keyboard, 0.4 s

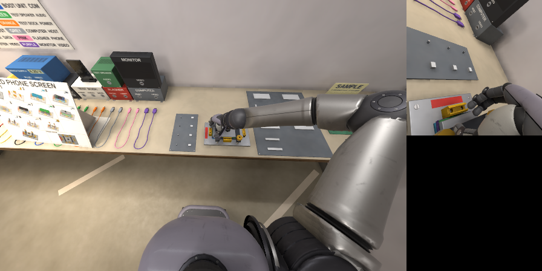R 60 532 365, 0 100 0, -51 0 86, 29, tips 19 25 103, 20 66 105, 6 66 105, -9 34 55. Base. Head 2 58. Camera 598, 0 85 53, 100 0 0

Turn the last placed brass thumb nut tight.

> a10 s16 z15 thumb -8 -9 0
